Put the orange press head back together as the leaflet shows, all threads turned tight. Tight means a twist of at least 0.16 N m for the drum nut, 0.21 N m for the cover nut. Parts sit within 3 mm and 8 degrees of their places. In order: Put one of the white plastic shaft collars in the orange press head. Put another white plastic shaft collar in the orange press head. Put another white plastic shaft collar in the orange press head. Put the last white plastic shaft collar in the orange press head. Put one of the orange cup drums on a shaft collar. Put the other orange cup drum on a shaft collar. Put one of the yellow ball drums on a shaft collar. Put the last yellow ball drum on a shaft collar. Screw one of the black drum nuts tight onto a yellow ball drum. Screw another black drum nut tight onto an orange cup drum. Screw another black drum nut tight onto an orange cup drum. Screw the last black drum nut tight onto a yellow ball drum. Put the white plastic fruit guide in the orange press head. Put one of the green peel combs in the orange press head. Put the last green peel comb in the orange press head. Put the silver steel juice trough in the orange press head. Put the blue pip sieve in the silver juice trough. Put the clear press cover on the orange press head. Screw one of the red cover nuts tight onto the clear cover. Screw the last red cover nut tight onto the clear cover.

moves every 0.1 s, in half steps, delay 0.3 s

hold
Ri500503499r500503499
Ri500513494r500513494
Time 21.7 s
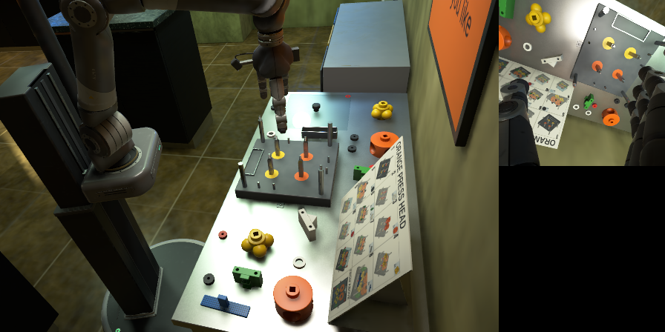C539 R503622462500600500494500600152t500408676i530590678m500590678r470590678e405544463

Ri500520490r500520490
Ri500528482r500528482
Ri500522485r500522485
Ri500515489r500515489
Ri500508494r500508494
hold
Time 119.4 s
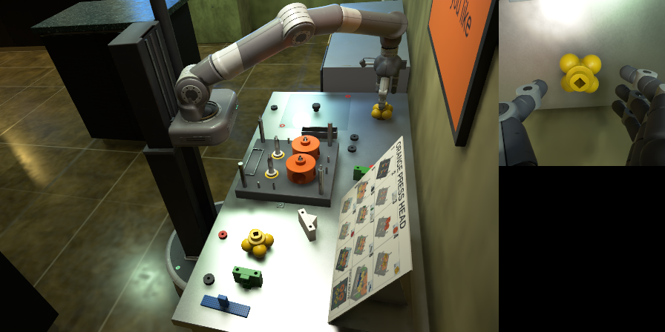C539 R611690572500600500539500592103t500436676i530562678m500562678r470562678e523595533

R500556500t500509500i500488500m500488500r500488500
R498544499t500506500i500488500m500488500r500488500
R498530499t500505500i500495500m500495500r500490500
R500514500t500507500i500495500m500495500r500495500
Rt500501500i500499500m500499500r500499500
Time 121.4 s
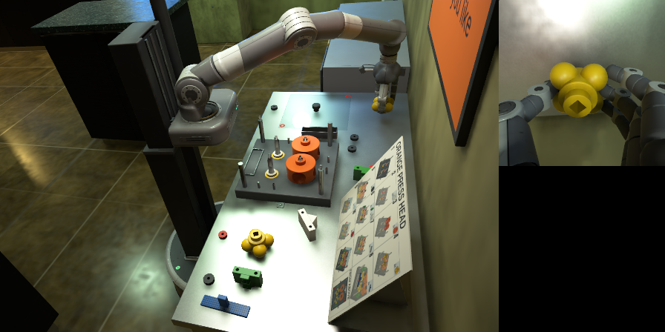C539 R611697572500600500539500592061t500452676i530542678m500536677r470542678e525598533

R496478495500498500500
R492458490
R479448473500496500500
R465448454500494500500
R452452437502492501500
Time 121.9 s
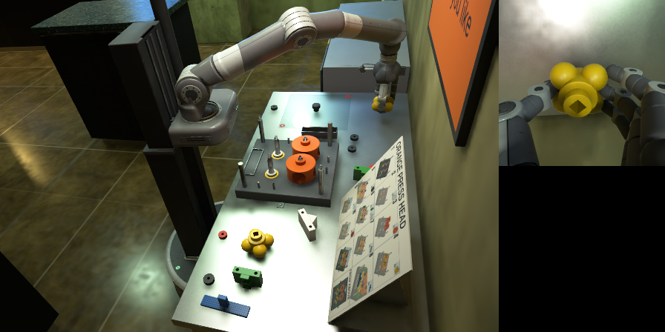C539 R610693571500600500538500593061t500452676i530542678m500536677r470542678e523595532

R443458429502490501500
R440466422499490502500
R437472423499490502500
R438476421499490502500e443450443
R437476420501490503500e441456447
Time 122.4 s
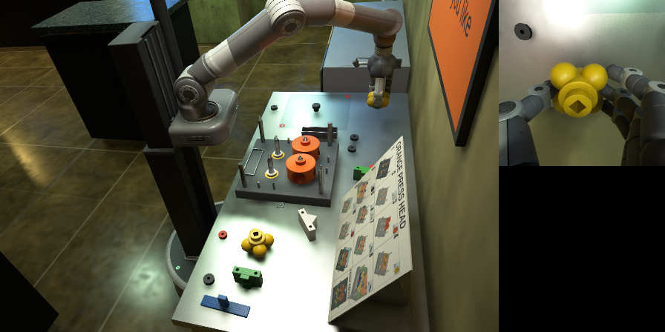C539 R598681556501600500531499595061t500452676i530542678m500536677r470542678e511577517

R437478420501490503500
R438480421499490502500
R438480421499490502500
R438480421499490502500
R437480420499490502500
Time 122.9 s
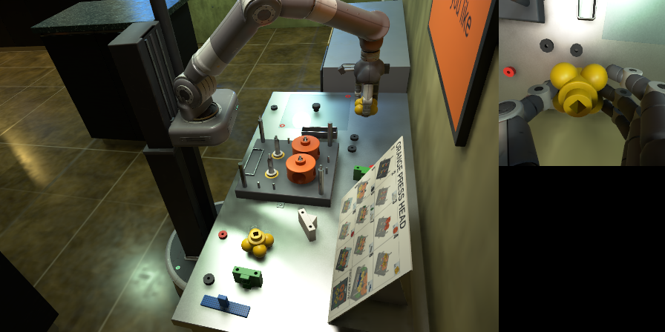C539 R580675534500600500521500598061t500452676i530542678m500536677r470542678e493563504

R438478421499490502500
R438478421501490503500
R438480421502490501500e437476484
R438480421500490500500e436478489
R437480420499490502500
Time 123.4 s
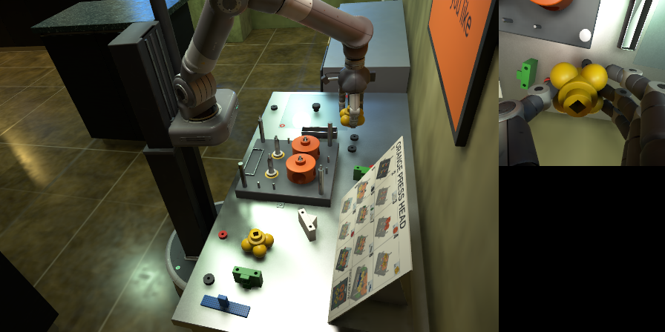C539 R563669512500600500511500599061t500452676i530542678m500536677r470542678e475553499

R438480421499490502500
R438480421499490502500
R438480421499490502500
R438480421499490502500
R438482421499490502500
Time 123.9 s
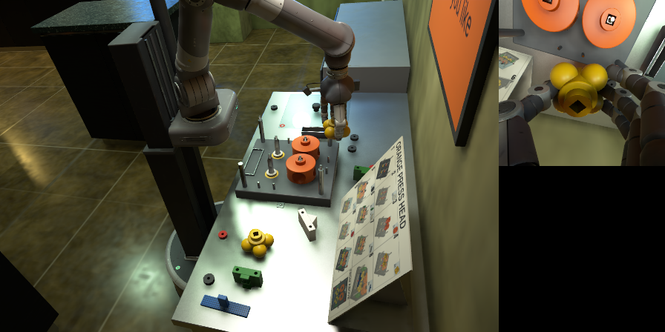C539 R545664490500600500501500600061t500452676i530542678m500536677r470542678e457547499

R437484420499490502500
R438488421499490502500
R441494425500490500500
R447504434500490500500
R456514446499492502500
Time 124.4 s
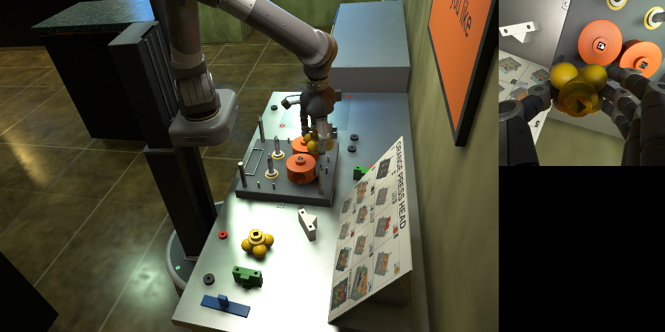C539 R528660468500600500491500600061t500452676i530542678m500536677r470542678e447544502

R473524464e491508473
R487530483t500516498i500489498m500496500r500489498
R494520494
hold
hold
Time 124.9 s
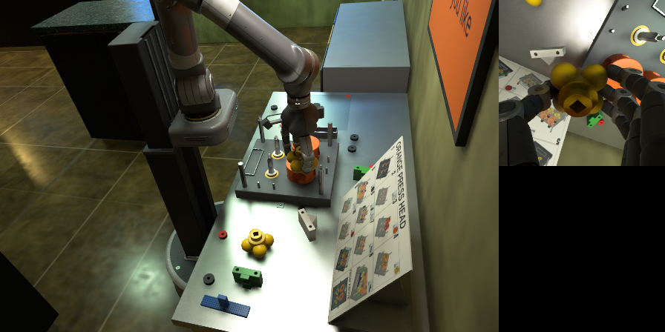C539 R516663453500600500484500599061t500452676i530542678m500536677r470542678e443545497

B499500501
R502500501500498500500 B492500508
R500498500 B479500522
R496496502 B465499539
R496496502 B453498552
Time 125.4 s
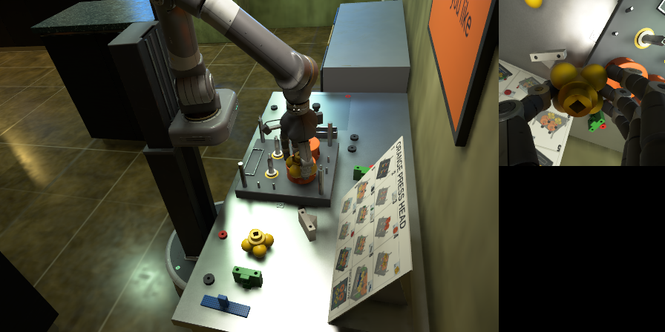C539 R516665453499600500484500599061t500452676i530542678m500536678r470542678e442546497

B446497558
R499498502 B443497560
B445497558
R500498500 B451497552
B461498542
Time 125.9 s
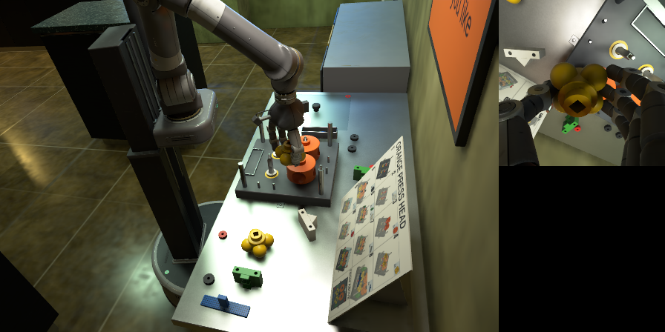C539 R505665473499600499466500594061t500452676i530542678m500536678r470542678e424546503

B473499527
R502500497 B487499512
hold
hold
hold
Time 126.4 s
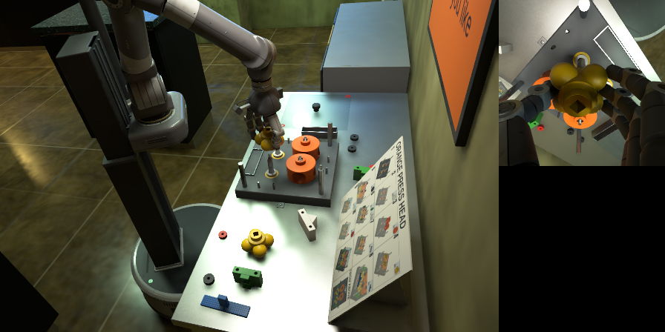C539 R492665490500600499451501587061t500452676i530542678m500536678r470542678e409546506

hold
hold
hold
R500510500 B500500500
R498522499
